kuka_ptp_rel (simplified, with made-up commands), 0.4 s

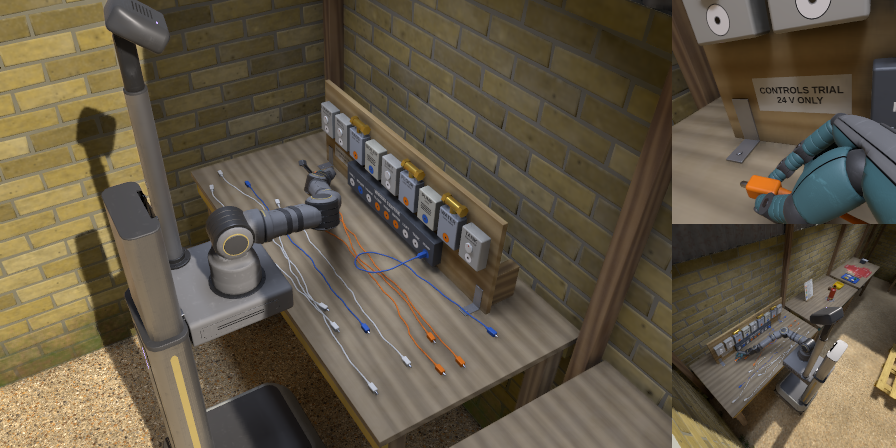R joints 6 96 69 78 17 -21 -33, 531 436 52, -5 82 -58, 100 6 0, 5, tips 13 24 104, 14 47 105, 6 37 56. Torso joints 585. Base. Camera -296 -1196 1318, 37 68 -63, 87 -49 -1

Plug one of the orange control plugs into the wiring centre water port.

PTP_REL {A1 4.27, A2 -6.94, A3 0.02, A4 12.10, A5 7.97, A6 -11.47, A7 1.92}
GRIP(0.0)
